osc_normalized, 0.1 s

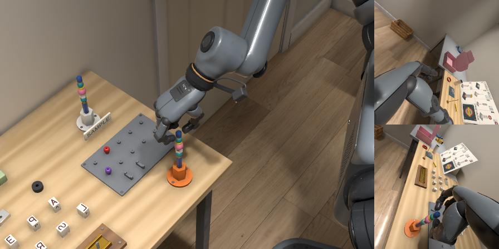R 468 18 152, 0 -1 -100, 74 67 -1, 9, tips 17 28 107, 26 64 109, 6 44 75, -13 40 66. L 246 504 343, 95 -18 -27, -7 -92 39, 96, tips 17 13 122, 29 -106 123, 6 -107 125, -18 -107 121. Base. Camera 227 724 1099, 19 -60 -77, -95 -30 0

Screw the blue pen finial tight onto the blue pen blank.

[0.002, 0.004, 0.002, 0.002, -0.006, 0.188, 0.81, 0.000, 0.000, 0.000, 0.000, 0.000, 0.000, 0.000, 0.000, 0.000, 0.000, 0.000, 0.000, 0.000, 0.000, 0.000, 0.000, 0.000, 0.000, -1.00, 0.000, 0.000, 0.000, 0.000, 0.000, 0.000, 0.000, 0.000, 0.000, 0.000, 0.000, 0.000, 0.000, 0.000, 0.000]
